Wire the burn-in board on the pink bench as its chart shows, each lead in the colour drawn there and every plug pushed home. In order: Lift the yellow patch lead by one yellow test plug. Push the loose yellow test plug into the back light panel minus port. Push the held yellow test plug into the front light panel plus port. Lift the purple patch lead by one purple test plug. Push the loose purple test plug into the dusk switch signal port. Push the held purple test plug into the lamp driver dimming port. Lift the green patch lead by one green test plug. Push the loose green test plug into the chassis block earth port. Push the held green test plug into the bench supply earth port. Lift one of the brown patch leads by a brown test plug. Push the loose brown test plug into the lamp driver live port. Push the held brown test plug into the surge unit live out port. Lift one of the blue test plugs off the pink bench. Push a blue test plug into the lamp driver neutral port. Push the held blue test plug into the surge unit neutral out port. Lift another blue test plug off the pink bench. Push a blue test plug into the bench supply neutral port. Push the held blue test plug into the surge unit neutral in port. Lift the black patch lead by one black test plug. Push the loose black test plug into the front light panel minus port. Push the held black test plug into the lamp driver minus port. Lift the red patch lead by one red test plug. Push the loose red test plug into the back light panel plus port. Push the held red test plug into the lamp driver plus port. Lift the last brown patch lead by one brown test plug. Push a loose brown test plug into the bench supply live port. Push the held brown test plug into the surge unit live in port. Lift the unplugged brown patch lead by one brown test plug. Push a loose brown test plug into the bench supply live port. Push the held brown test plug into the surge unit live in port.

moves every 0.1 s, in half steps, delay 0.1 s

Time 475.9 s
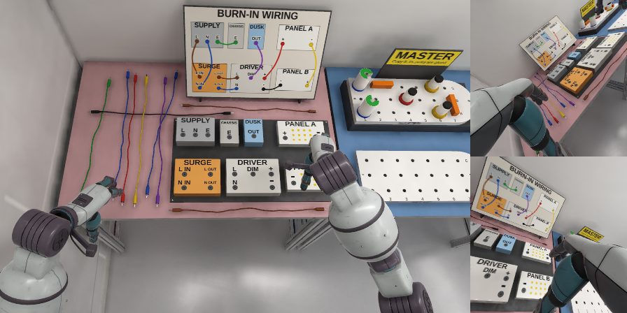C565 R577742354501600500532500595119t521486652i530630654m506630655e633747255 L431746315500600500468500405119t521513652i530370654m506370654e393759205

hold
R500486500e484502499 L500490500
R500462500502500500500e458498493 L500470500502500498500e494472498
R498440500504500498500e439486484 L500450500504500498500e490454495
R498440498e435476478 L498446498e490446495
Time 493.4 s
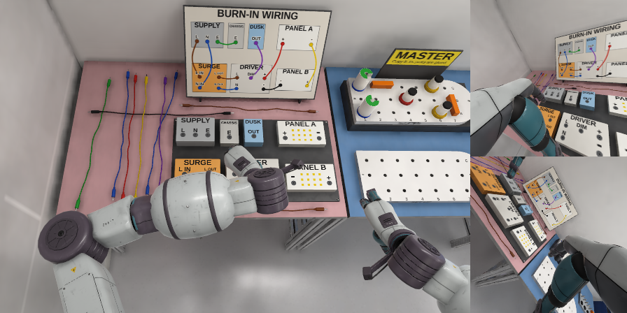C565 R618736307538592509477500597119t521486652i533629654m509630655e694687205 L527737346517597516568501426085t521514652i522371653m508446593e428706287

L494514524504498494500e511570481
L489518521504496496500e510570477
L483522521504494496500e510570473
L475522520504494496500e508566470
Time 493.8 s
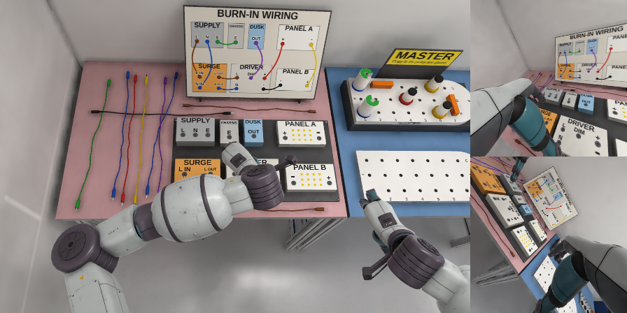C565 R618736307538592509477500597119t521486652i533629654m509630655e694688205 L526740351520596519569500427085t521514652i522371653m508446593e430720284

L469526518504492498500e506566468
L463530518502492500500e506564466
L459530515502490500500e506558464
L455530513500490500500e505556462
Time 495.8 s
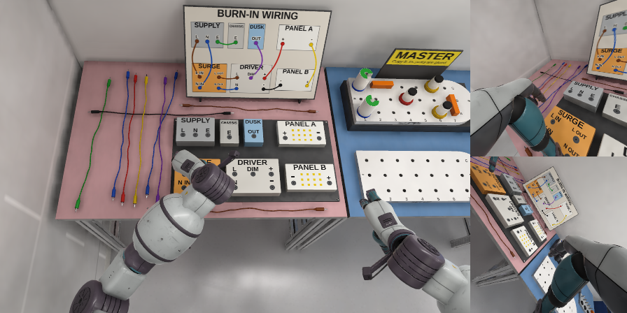C565 R618736307538592509477500597119t521486652i533629654m509630655e694687205 L490764357513597521585500447085t521514652i522371653m508446593e432758256

hold
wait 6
Le525524492
Le549542483
Le562552478
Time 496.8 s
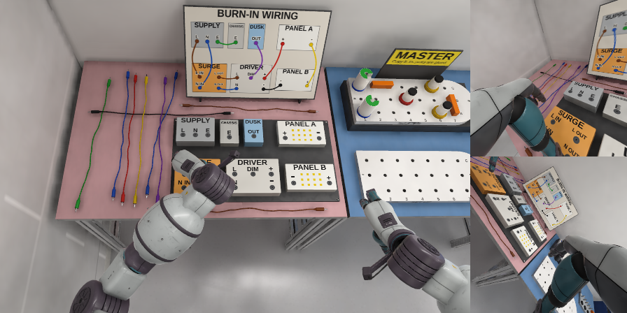C565 R618736307538592509477500597119t521486652i533629654m509630655e694687205 L490763357513597521585500447085t521514652i522371653m508446593e433759255

Le561546480
Le563544480
Le567542481
Le569538481
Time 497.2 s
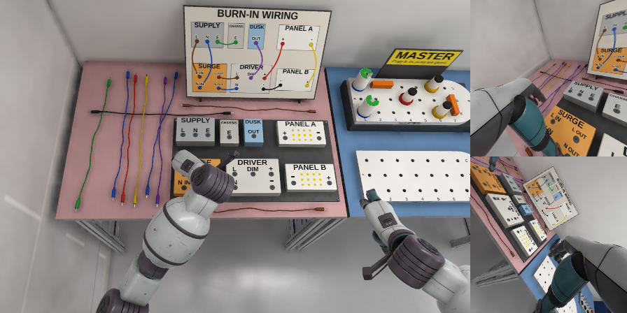C565 R618737307538592509477500597119t521486652i533629654m509630655e694688205 L490764357514597521585499447085t521514652i522371653m508446593e446769251

Le571536481
L502502498e571532481
Le573530483
L500502500e567522485
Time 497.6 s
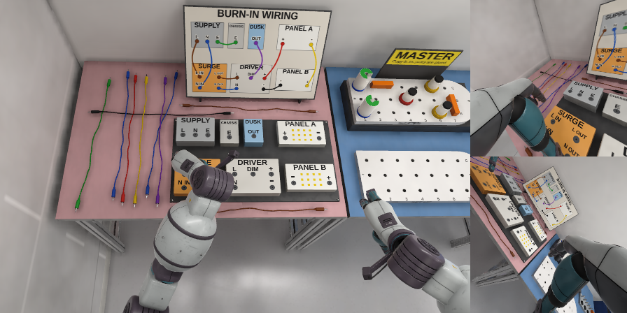C565 R618736307538592509477500597119t521486652i533629654m509630655e694687205 L490764357514597521585499447085t521514652i522371653m508446593e460777247

L500502500e541512491
hold
hold
hold
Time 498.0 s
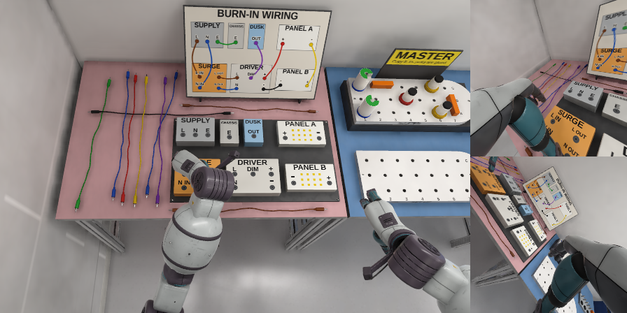C565 R618736307538592509477500597119t521486652i533629654m509630655e694687205 L490764357514597521585500447085t521514652i522371653m508446593e469779245

hold
R500500500
hold
B502499504
B507496514
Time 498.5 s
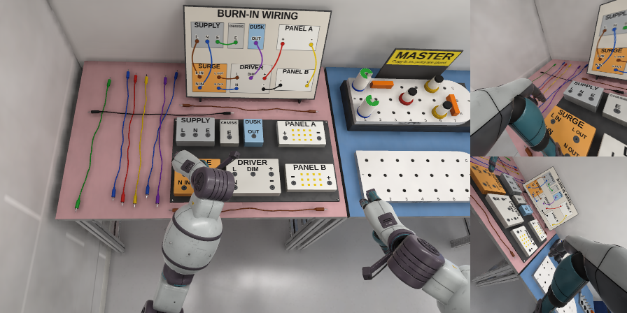C565 R618736307538592509477500597119t521486652i533629654m509630655e694687205 L490764357513597521585500447085t521514652i522371653m508446593e469780245

B515491528
B523486542
B531483555
B537480565
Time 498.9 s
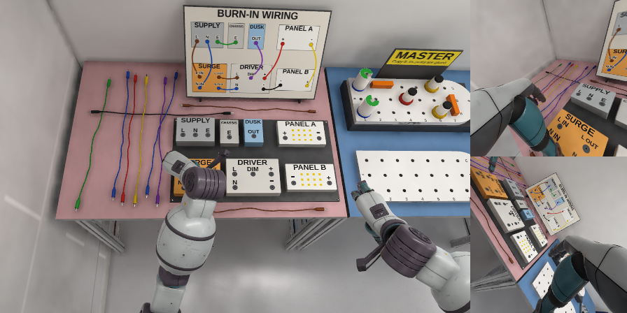C565 R612736315537592512470500596119t521486652i533629654m509630655e696687220 L481763357512597522588500453085t521514652i522371653m508446593e468780244

B541478573
B543477578
B544477580
B544477579
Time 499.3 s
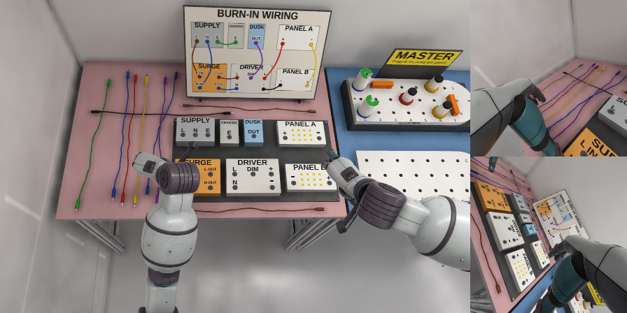C565 R594736342534592519452500588119t521486652i533629654m509630655e694687264 L458764356507597524596500471085t521514652i522371653m508446593e467780242

B541478575
B538480568
B533482559
B526485548
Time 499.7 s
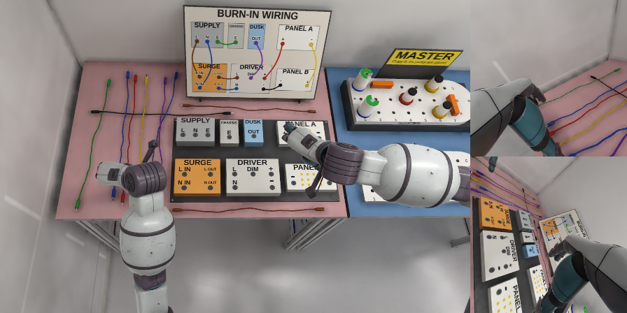C565 R569737365529592525435500576119t521486652i533629654m509630655e683687310 L432764350502597525600500492085t521514652i522371653m508446593e466780240

B519489536
B511494521
hold
hold
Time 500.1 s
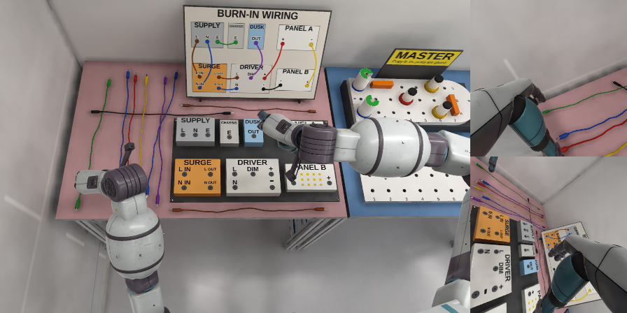C565 R554737374526592528427500568119t521486652i533629654m509630655e674687332 L420764344499597525600500503085t521514652i522371653m508446593e465780239

hold
hold
hold
hold
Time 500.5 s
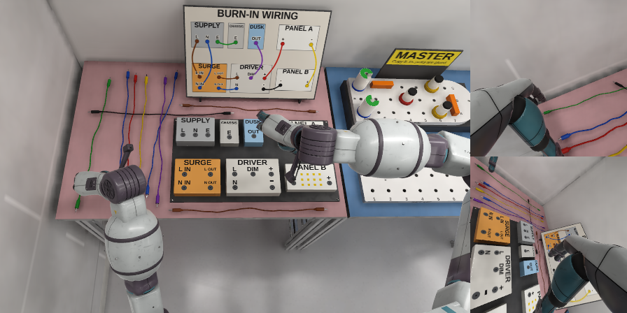C565 R554736373526592529427500568119t521486652i533629654m509630655e674687332 L420764343499597525600500503085t521514652i522371653m508446593e465779239

hold
hold
hold
hold
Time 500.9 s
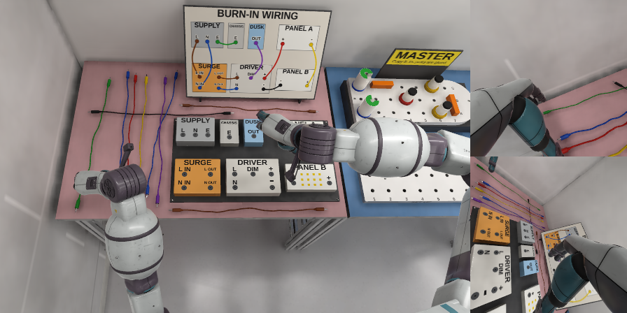C565 R554736373526592528427500568119t521486652i533629654m509630655e674687332 L420764344499597525600500503085t521514652i522371653m508446593e465780239

hold
hold
E490505
E467515
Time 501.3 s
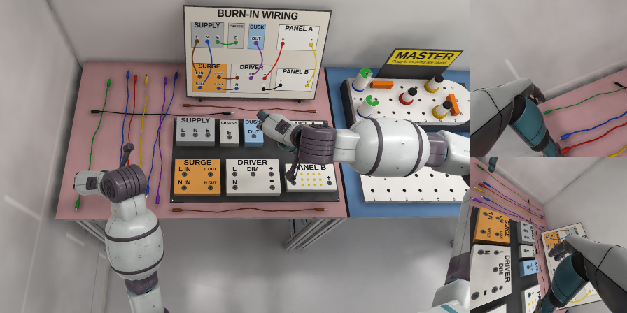C565 R554736373526592528427500568119t521486652i533629654m509630655e674687332 L420764343499597525600500503085t521514652i522371653m508446593e465780239

E442527
E429533
E440528
hold
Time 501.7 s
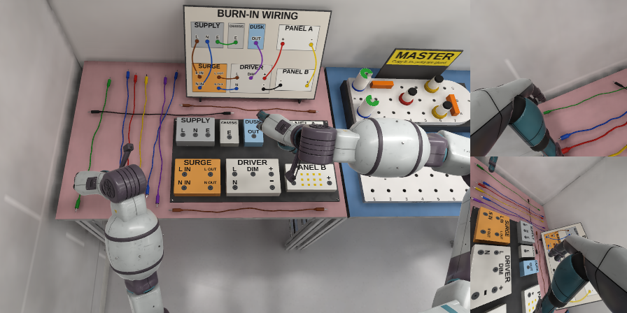C565 R554736373526592528427500568119t521486652i533629654m509630655e674687332 L420764343499597525600500503085t521514652i522371653m508446593e465780239

hold
hold
hold
hold
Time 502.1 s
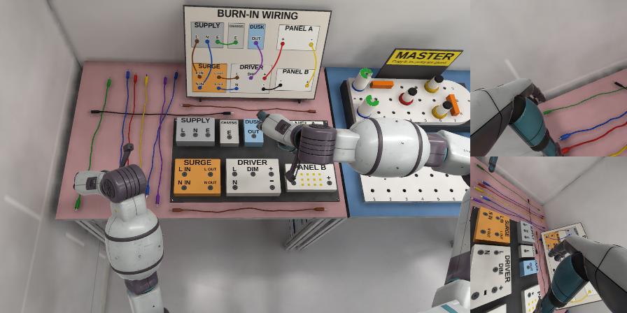C565 R554736373526592528427500568119t521486652i533629654m509630655e674687332 L420764343499597525600500503085t521514652i522371653m508446593e465780239

hold
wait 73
R477506498501500498500i501497501m500499500 L512508492496500500500t500499500i500505501
R452512497503500497500t500504501i501493501m500496500 L525518484489500500500t500496501i500511502
R417522495504500495500t500507501i500490501m500492500 L534526478485500499500t500493501i500513501
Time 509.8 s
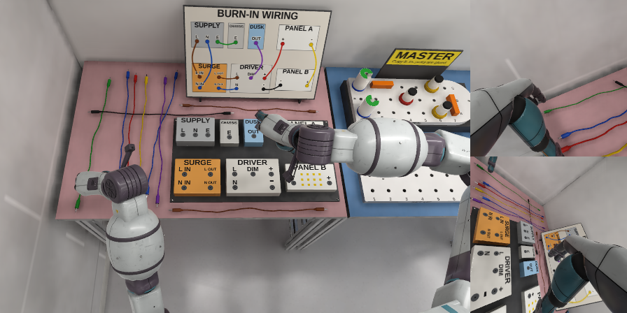C565 R551737373527592529427500568119t521486652i534628654m509630654e673688332 L421765342499597523600500503082t522513652i522374653m508446593e465780238

R391528494506500496500t500510501i500490500m500490500e386518548 L535526479485500499500t500491501i500512501
R369534492507500494500t500510500i500491499m500490500e362518551 L535528479485500499500t500490500i500511500
R360534491509500493500t500510500i500490500m500490500e351518545 L536530477485500499500t500490500i500511500e537516499
R367534489508500495500t500510500i500490500m500490500e353520533 L536532477485502499500t500490500i500511494e564522507
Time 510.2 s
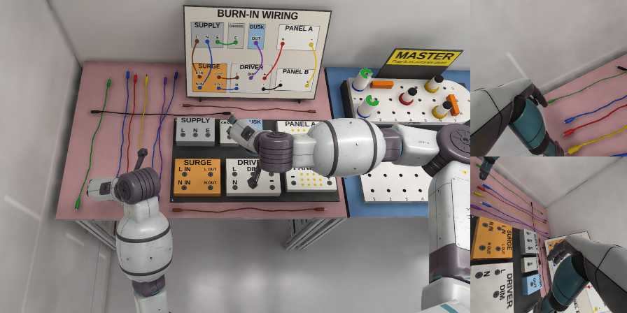C565 R529743372530590532427501568096t522499653i534613654m509617654e651691342 L429770337499599513600501503062t522501653i522391654m508446593e467781236

R382530490508500495500t500510500i500490500m500489500e371518520 L535534479485502499500t500490500i501510489e573522506
R413522493t500511500i500490500m500489500e404512511 L532538482487500500500t500491498i502509484e553516496
R442514496505498498500t500511500i500490500m500489500 L525542484489500500500t500490492i502508487e532514488
R473506498t500511500i500489500m500489500 L520546486492500499500t502489484i502508492e520512482
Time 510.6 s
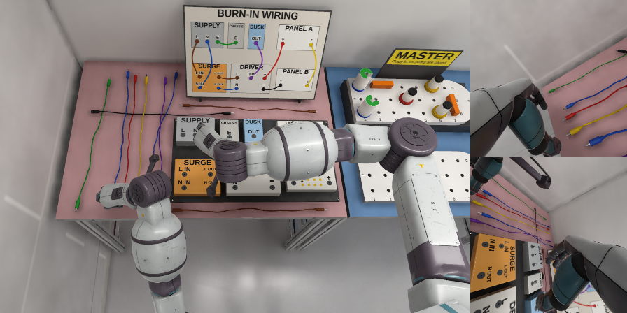C565 R508748371534587535427501569069t522512653i534600655m509603654e624695347 L435778333500600504600500503042t522488652i524406640m508446593e480786236

Rt500510500i500489500m500489500 L517550489494500500500t502490483i501509498
R500498500t500509500i500490500m500489500 L511550493496500500500t501491489i501510500
Rt500509500i500495500m500495500 L506552496t500491495i500505500
Rt500508500i500497500m500495500 L501548498t500490499i501504500
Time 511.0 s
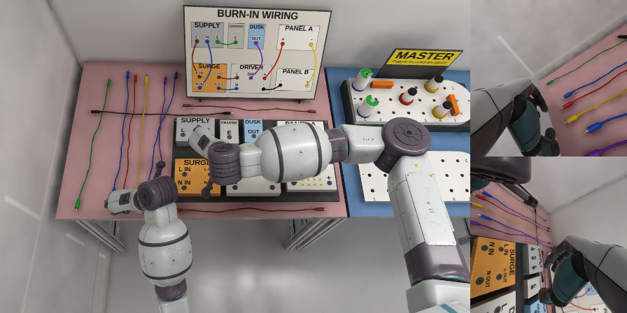C565 R506749370534587537427500568043t522524653i534587655m509589655e621695347 L438788331500600500600500503023t524475634i526417636m508446593e483788232

Rt500503500m500496500 L500540500t500493499
Rt500499500m500499500 L500524500t500497500
Rt500504499i500497499m500498499 Lt500499500i500501500
Rt500501500i500499500m500499500 Lt500498500
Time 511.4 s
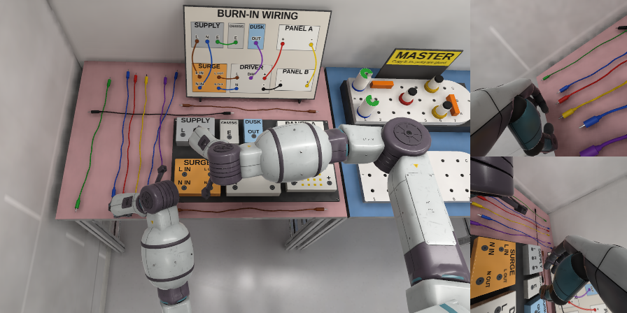C565 R505749371534587537426500568037t522529653i534585655m509586654e621695347 L438795331500600500600500503013t524467634i526420636m508446593e486790229

Rt500502500i500499500m500499500 Lt501501499i500501499
Rt500506499i500497499m500497499 Lt500498499i500503499m501500498
Rt500501500i500501500m501500500 Lt500499500i499500500m501500500
Lt500499500i500501500
Rm500501501 Lt500497499i500503499m500500498
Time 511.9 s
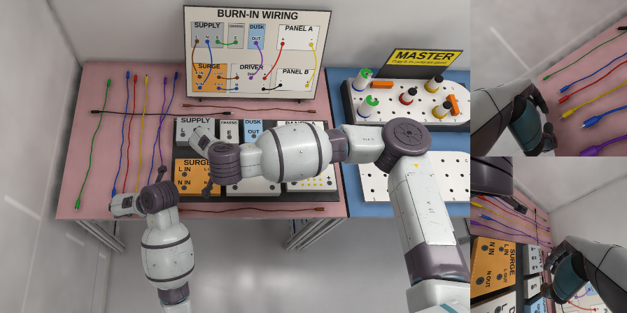C565 R505749371534587537426500568030t522533653i534583654m509584654e621695347 L438794331500600500600500503011t524465633i526421635m509446592e486790229

Lt500499500i500499500m499500500
hold
Lt500500501
Lm500500501
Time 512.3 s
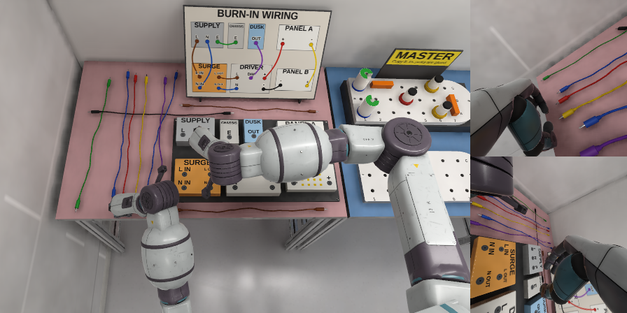C565 R506749371534587537427500568033t521532653i534585654m509585655e621695347 L438794331500600500600500503010t524464633i526420635m508446593e486790229

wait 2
L501516503
L502530505
L504534512500502500500
L501526520
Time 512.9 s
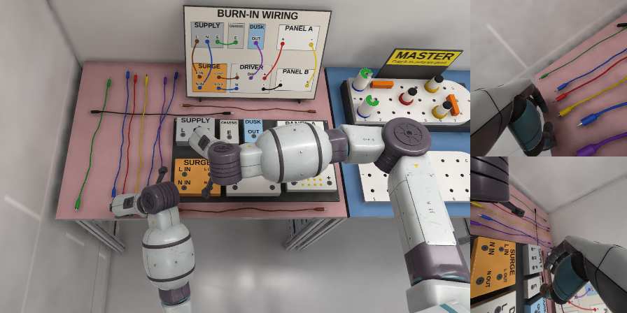C565 R506749371534587537427500568033t521532653i534585654m509585655e621695347 L438798331500600500600500502010t524463633i526420635m508446593e487790228

L500516528e496494516
L500506530
L500500530
L501502526
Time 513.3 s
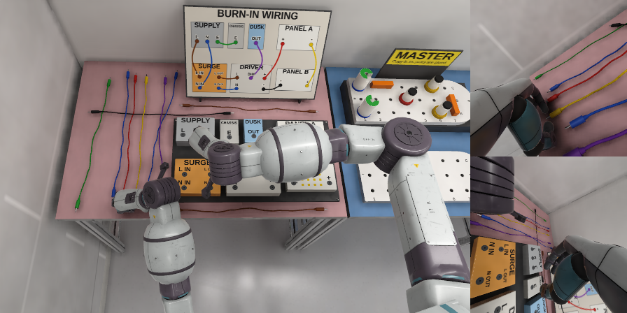C565 R505749371534587537427500568033t521532653i534585654m509585655e621695347 L438801337500600500600500502010t524463633i526420635m508446593e486789231

L500500517
hold
hold
hold
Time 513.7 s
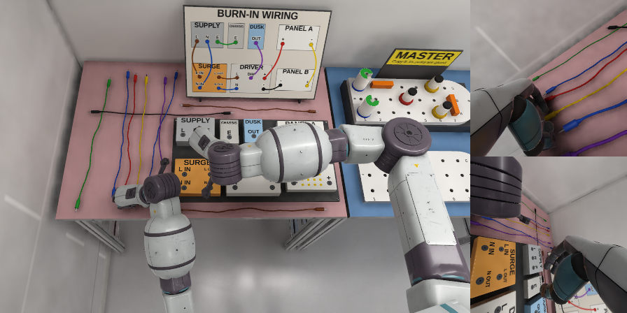C565 R506749371534587537427500568033t521532653i534585654m509585655e621695347 L438801340500600500600500502010t524463633i526420635m508446593e486788234

R500500500
hold
hold
hold
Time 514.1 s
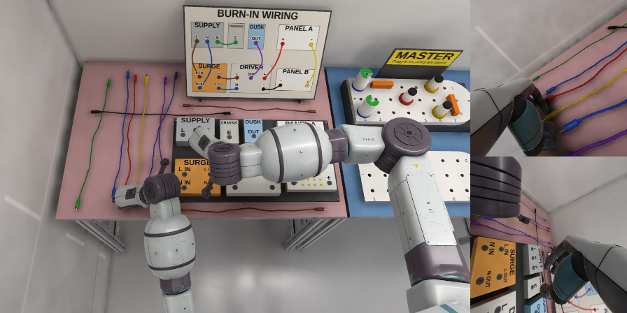C565 R505749371534587537426500568033t521532653i534585654m509585655e621695347 L438801340500600500600500502010t524463633i526420635m508446593e487788234

hold
hold
L500502500
L500504500t500498500i500501500
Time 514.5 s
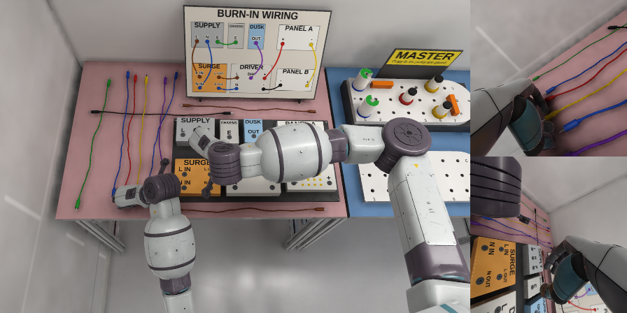C565 R505749371534587537427500568033t521532653i534585654m509585655e621695347 L438801340500600500600500502010t524463633i526420635m508446593e487788234

L500504500t500495500i500505501
hold
Li501505500
Lt500498500i501505500
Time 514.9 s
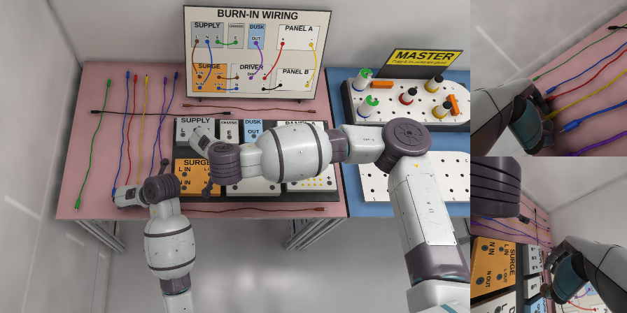C565 R505749370534587537426500568033t521532653i534585654m509585655e621695347 L438801340500600500600500502003t524459633i526424636m508446593e487788234

L502504501t500498500i501505500
Lt500497500i500504501
Lt500496500i500500501
Lt500498498i500502499m500500499
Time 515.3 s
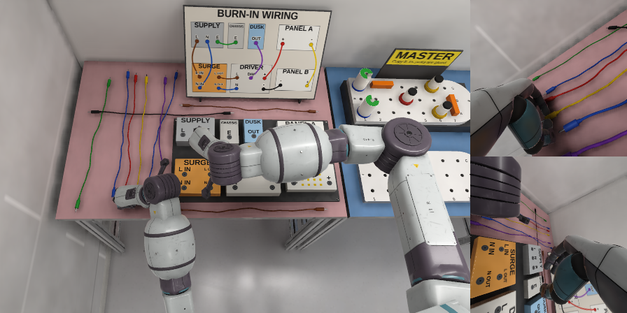C565 R506749371534587537427500568033t521532653i534585654m509585655e621695347 L438801340500600500600500502000t524457634i527429636m508446593e487788234

Lt501495496i501506496m500500497
Lt502491494i502511494m500501496
Lt502490495m500500496
Lt501490496i502510496m500500496
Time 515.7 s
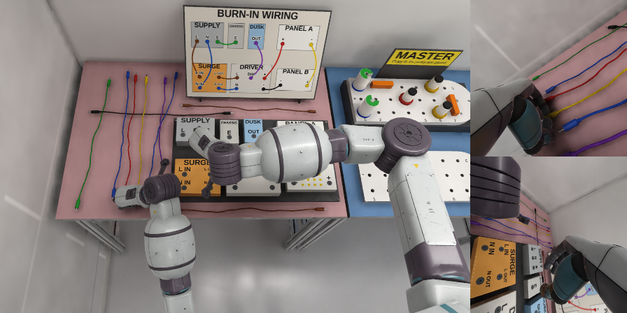C565 R505749371534587537426500568033t521532653i534585654m509585655e621695347 L438801340500600500600500502000t524455632i527430634m508446590e487788234

Lt501490496i502510495m501500496
Lm501500496
Lt502489496i502511495m500500496
hold
